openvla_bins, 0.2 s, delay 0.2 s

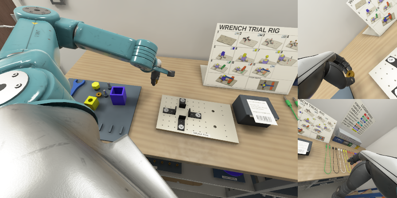R 548 96 145, 0 64 77, 77 -49 41, 96, tips 15 -12 123, 21 106 124, 4 106 125. L 25 -82 596, 1 61 79, -23 77 -59, 19, tips 15 -30 124, 24 -64 125, 6 -64 125. Base. Head 50 50. Camera 517, 0 -65 -76

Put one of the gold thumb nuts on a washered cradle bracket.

128 128 128 128 128 128 255 128 128 128 128 128 128 128 128 128 165 139 125 128 104 100 10 128 128 128 128 128 128 128 128 128 128 128 128 128 128
